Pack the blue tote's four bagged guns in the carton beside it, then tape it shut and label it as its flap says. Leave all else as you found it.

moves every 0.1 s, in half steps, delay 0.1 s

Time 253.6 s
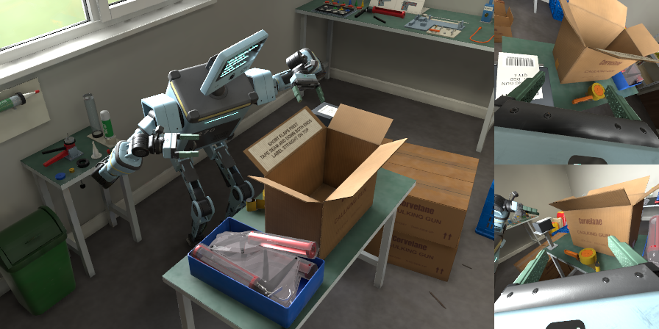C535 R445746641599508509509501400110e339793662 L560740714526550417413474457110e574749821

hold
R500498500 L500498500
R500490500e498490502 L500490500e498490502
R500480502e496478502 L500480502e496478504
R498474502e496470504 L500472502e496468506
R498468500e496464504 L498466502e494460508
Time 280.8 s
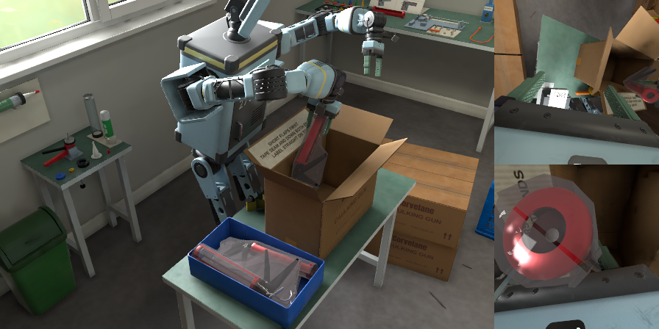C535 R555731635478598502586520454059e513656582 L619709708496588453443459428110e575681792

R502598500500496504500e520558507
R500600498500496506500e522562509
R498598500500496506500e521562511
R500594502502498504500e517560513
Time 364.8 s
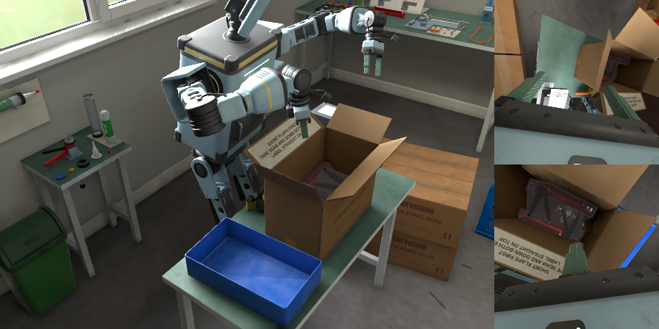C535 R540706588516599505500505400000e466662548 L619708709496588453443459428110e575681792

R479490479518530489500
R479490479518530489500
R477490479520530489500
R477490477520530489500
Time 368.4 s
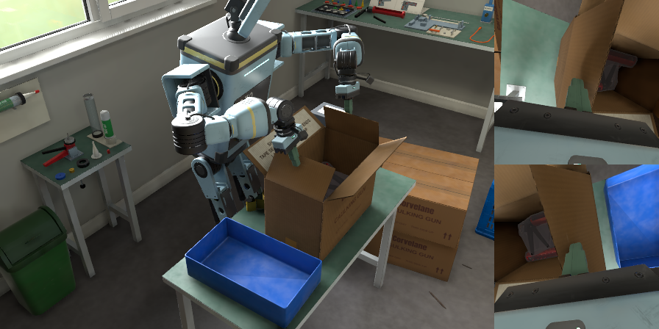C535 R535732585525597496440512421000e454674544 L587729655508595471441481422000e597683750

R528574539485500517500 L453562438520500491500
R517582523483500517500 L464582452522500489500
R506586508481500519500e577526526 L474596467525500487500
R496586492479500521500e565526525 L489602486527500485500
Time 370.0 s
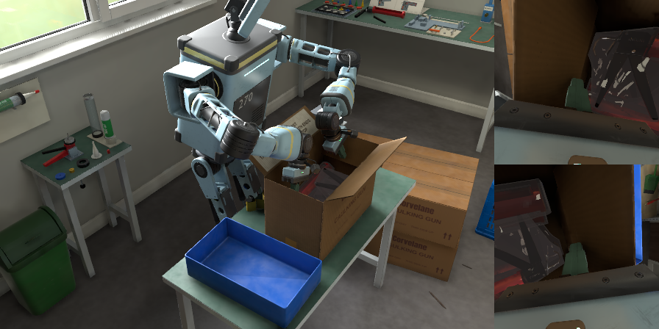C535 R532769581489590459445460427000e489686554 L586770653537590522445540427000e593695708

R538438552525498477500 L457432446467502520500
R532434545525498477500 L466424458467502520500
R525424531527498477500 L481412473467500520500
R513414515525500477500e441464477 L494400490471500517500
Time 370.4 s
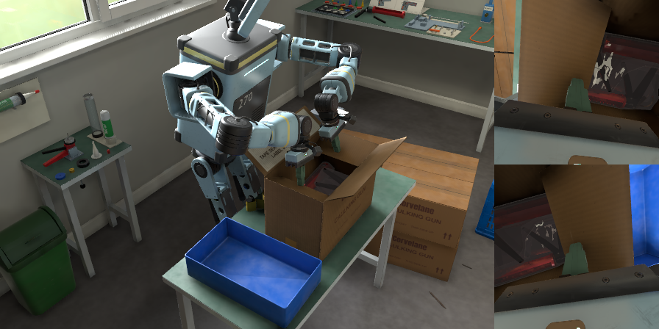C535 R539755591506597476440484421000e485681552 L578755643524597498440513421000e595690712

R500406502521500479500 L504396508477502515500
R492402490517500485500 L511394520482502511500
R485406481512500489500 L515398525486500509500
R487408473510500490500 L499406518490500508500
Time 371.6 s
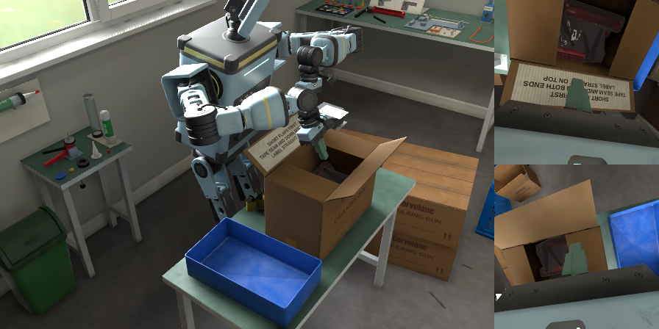C535 R557715568535593491440515421000e464668547 L545716641498598482440484421000e595672713

R579496430493502488500e538506508 L389494477505502514500
R562498447496502490500 L415496484502502510500
R531496475 L460496492
L492500500500500502500
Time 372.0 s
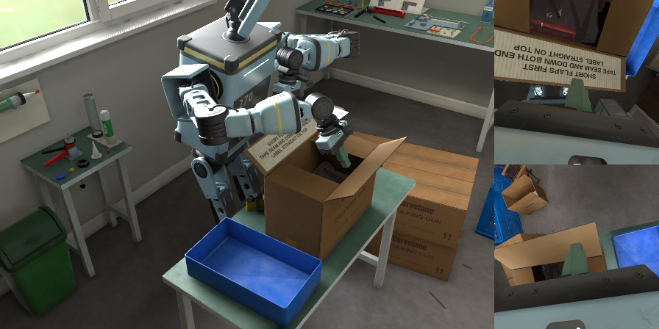C535 R571713555542590488441518421000e471669548 L525715637490598484441482422000e588670697

hold
hold
hold
hold
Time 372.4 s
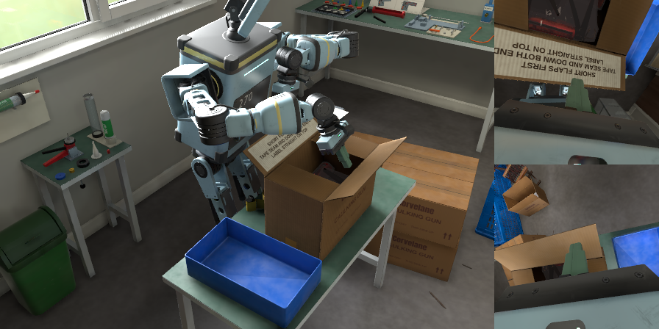C535 R571714556543590488441517421000e472669548 L525715637490598484441481421000e588670696

R500502500 L500500498
R500502500
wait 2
R531516475 L469518523
R562532451 L440534545
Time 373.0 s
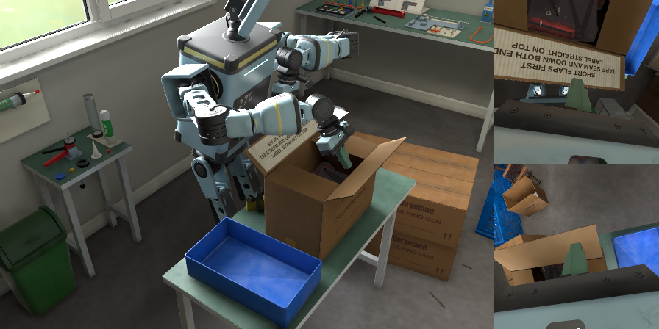C535 R571714556543590488441517421000e472669548 L525715637490598484441481421000e588670696

R574546447 L432548551
R568550451 L440554545
R544568466 L463570528
R517580485 L490578508
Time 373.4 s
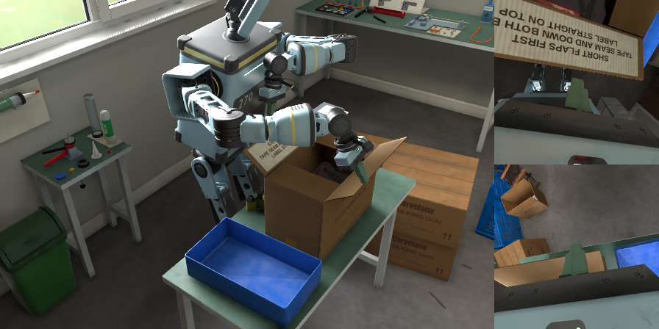C535 R585723545542590488441518421000e484675552 L512725647490598484441481421000e586673691

R483562513 L519558487
R454524534502500498500 L541526468
R438480547510498498500e437482475 L556492457
R428464555518498501500 L568472449
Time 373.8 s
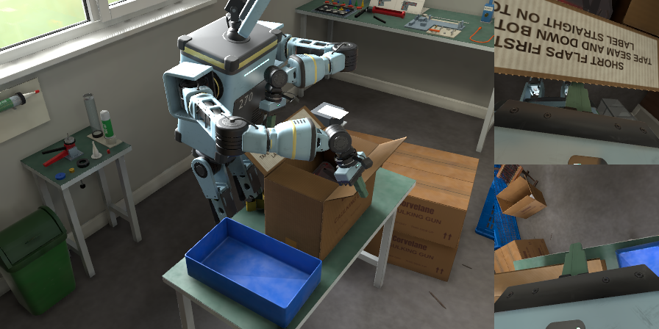C535 R583734546544589488441518421000e481680551 L514736645489598485441481422000e587680692

R419482562522496507500 L587474436
R419504562522494507500 L595484430
R417522560522494507500 L601506425
R417528560520496505500 L585506434
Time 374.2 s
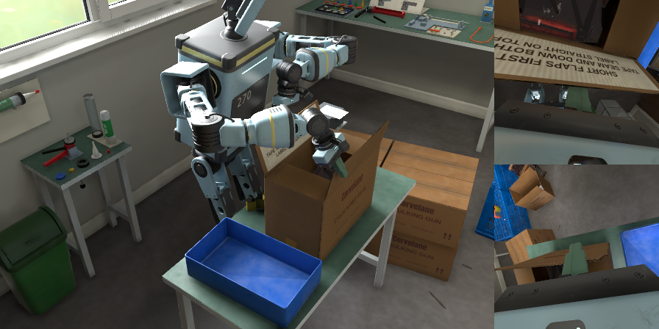C535 R567723559546589500443529423000e466676546 L528728635490598484441481422000e589677697

R415542560518496503500 L575514442
R423540558518496499500e432516493 L570532447
R436554549514496499500 L560554455
R448572542510498502500 L548568466
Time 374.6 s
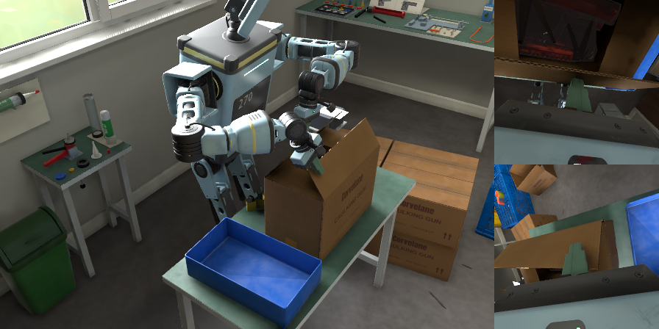C535 R551730571544589513445539426000e451680544 L544733622489598485441481422000e590681697

R463578530506498504500 L535570474
R477572519504498504500 L523564485e496526496
R488548511 L512540491
R494514504 L506510496
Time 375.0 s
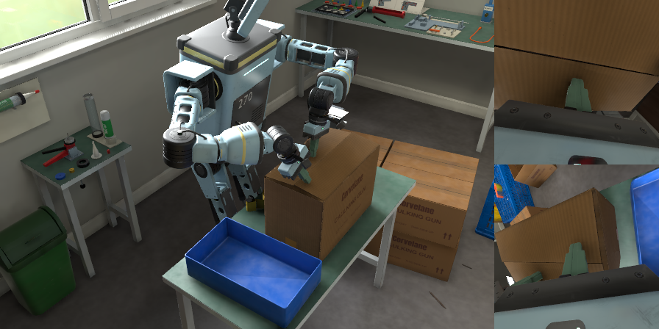C535 R543744577545588518446542428000e445685544 L551747617489598485441481422000e589688696

R498468502 L504470498
R500430500 L504430498
R502406500 L500406500
R500404500e500462500 L496402500
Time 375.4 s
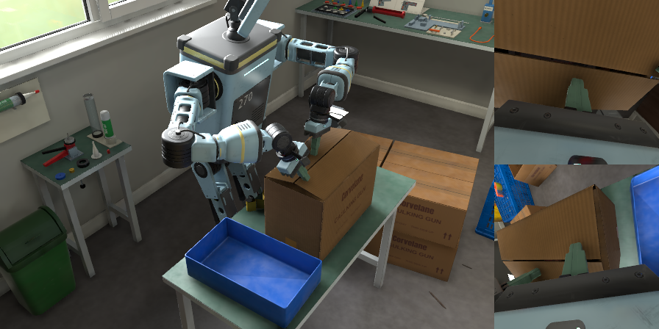C535 R542738577544588518445542428000e444684544 L552740617489598485441481422000e589684696

R500404500e502462502 L496402500
R500412500e504468502 L496410500
R502444500 L498442500
L498486502
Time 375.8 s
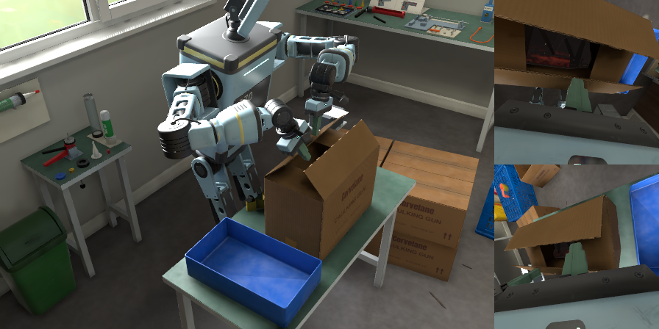C535 R542718577544588518445542428000e444676544 L552719617490598484441481422000e588673696

R502498500
hold
hold
hold
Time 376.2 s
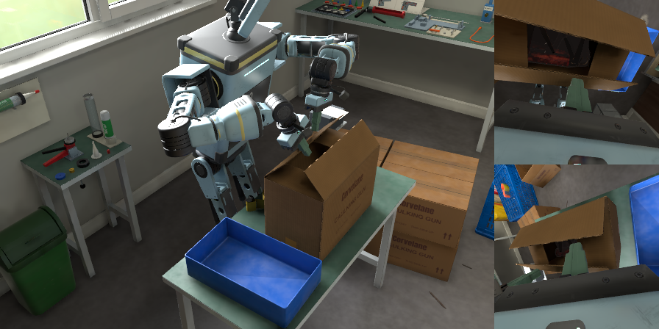C535 R542715577543588518445542428000e445675544 L552717617490598485441481421000e588672695

hold
L500502502
hold
hold
hold
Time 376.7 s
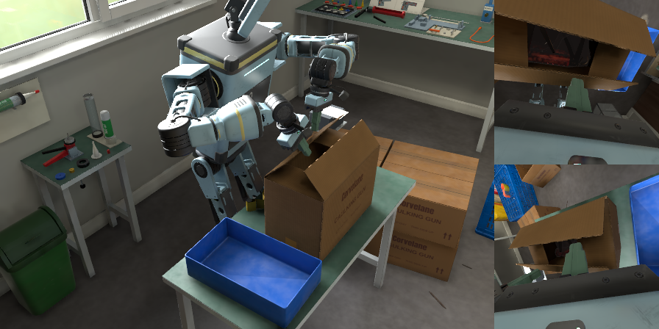C535 R542716577543588518445542428000e445675544 L552717617490598485441481422000e588672696

B499501501
B497505503
B495510507
B492516511
B489521514
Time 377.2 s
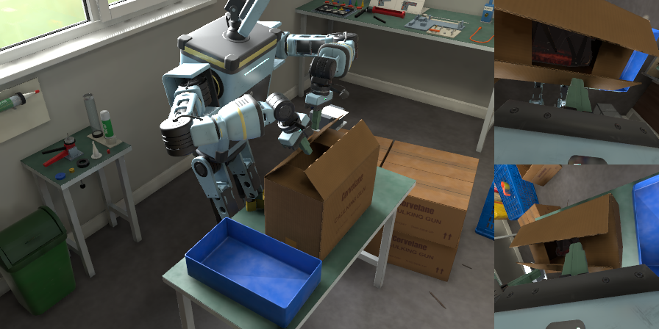C535 R544716581543588519446542427000e446675546 L553718621490598485442482421000e588672699

B486526517
B484529520
B482532522
B481534523
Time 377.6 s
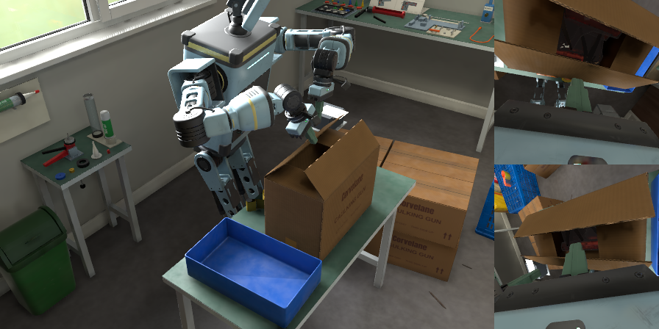C535 R550716598542588521450542424000e454675557 L557717638491598484446481418000e588672717

B481535524
B480535524
B480535524
B481534523
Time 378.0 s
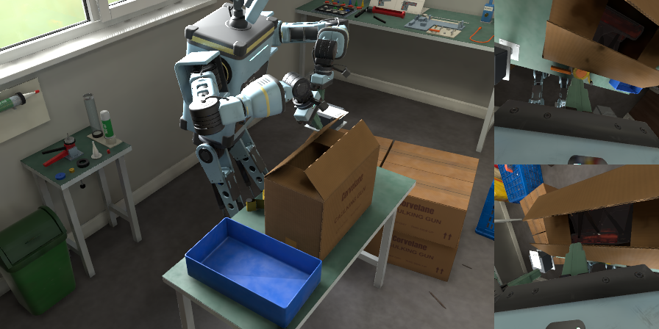C535 R557716621540588524456542421000e464675573 L561717662492598483453481414000e586672742

B482533522
B484530520
B486526518
B488521515
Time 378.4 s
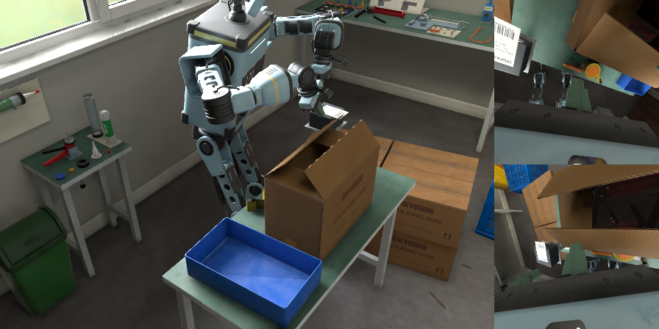C535 R561716643539588527461542418000e472675588 L562717683493598483458481411000e582672765

B491517512
B494512508
B497507504
hold
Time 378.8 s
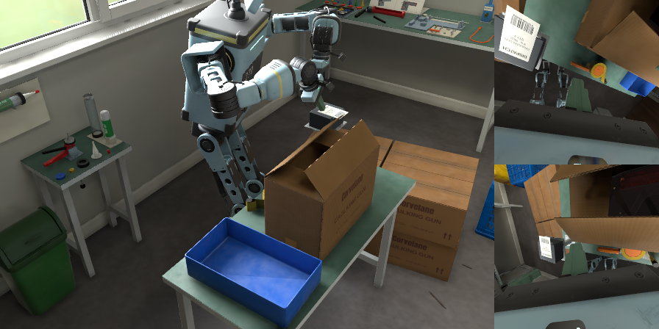C535 R563715653538588528464542417000e476675597 L563717694494598482461481410000e580672778

hold
hold
hold
hold
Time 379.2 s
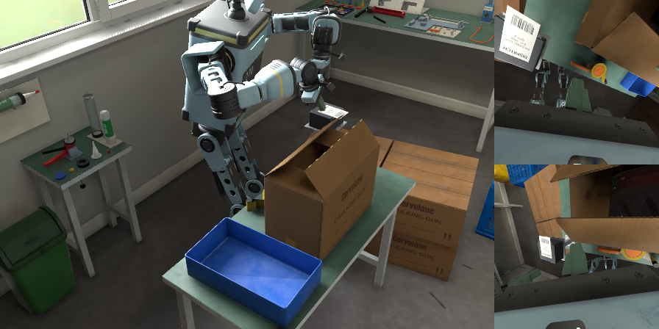C535 R563716652538588528464542417000e476675597 L563718693493598483461481410000e580672778

R474508503494488504540 L509498484494512494540
R448516504488474511540 L516498465487526489540
R438520505487468513540 L518498459485530487540
R438520507487468513539 L520498459485530487540
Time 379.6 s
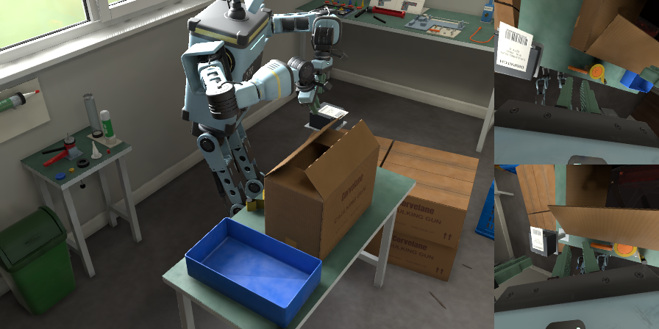C535 R556718654530591527473536411029e475676597 L565717689496597477449479416023e579673777

R440518507485470513500 L520498461485530487540
R440518505485470515500 L518500461485530487540
R440518505487468515500 L518498459485530487540
R438520505487468513500 L518498459485530487537
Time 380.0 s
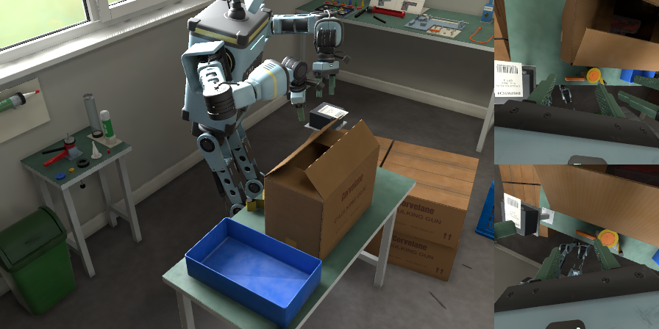C535 R543722655515596523492524403061e472676597 L569717680499595468430476433080e579675774

R440520505487470513500 L520496459485530487500
R442520505487470513500e496494500 L518498461485530489500
R444520507485470513500 L518498461485530489500
R448522506485470513500 L518496461485530487500
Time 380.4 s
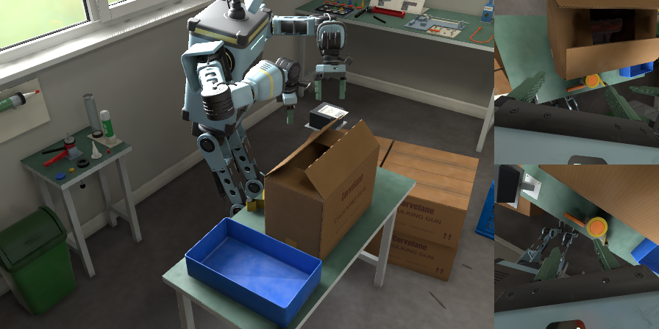C535 R530726656502599515513514402061e471676596 L573716671499591458415477453110e578677771

R452528508487468515500 L518496459485528487500
R454532510487468515500 L518498459485528487500
R461538514487470513500 L518498461483530487500
R469542517487470513500 L516496461483530487500
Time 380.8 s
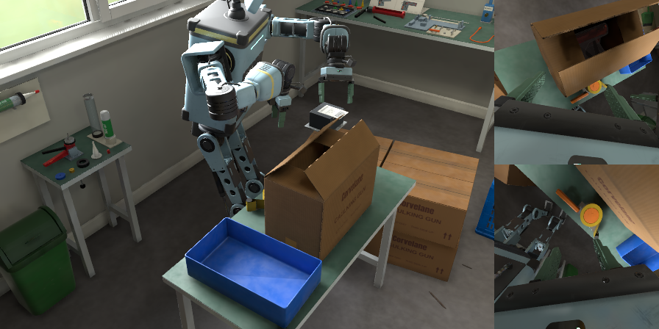C535 R519732658490599503535506406061e474676597 L577716663497586449405482476110e577680767

R479550523487468513500 L516496461485530487500
R489560527487468513500e577514522 L516496461485530487500
R505572532487472513500e594522534 L516498461485530487500
R520580537486474511500e602534545 L516498461485530487500
